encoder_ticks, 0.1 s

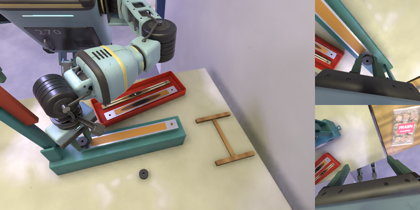R joints 149 31 -92 102 -65 96 -108, 464 -115 243, 0 0 -100, 0 -100 0, 110. L joints 127 25 -91 79 94 -93 102, 593 139 102, 0 1 -100, 75 -67 -1, 28. Torso joints 337. Base. Camera 874 311 636, -60 8 -79, 8 100 4
3738,2398,1000,3209,1307,3145,822,110,3492,2337,1014,2950,3119,995,3210,28,337,0,0,2048

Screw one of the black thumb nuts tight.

3738,2398,1000,3208,1307,3145,822,110,3486,2338,1022,2951,3113,991,3083,0,337,0,0,2048
